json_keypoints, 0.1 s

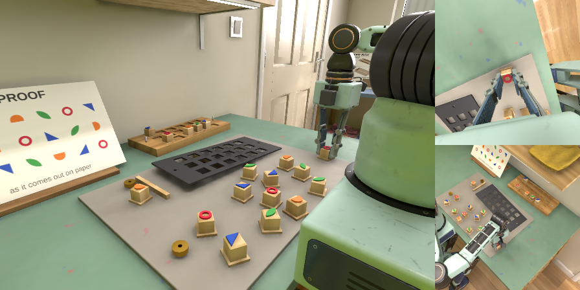R 235 -313 41, 0 0 -100, -99 16 0, 25. Base. Camera 20 372 301, 63 -69 -36, -74 -68 0
{"arm": {"points": [234.5, -313.4, 160.7, 256.9, -316.8, 40.7, 212.8, -309.5, 40.6]}, "base": [0.0, 0.0, 0.000]}

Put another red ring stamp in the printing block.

{"arm": {"points": [234.4, -313.3, 170.7, 251.5, -315.9, 50.7, 218.1, -310.4, 50.6]}, "base": [-0.1, 0.0, 0.000]}
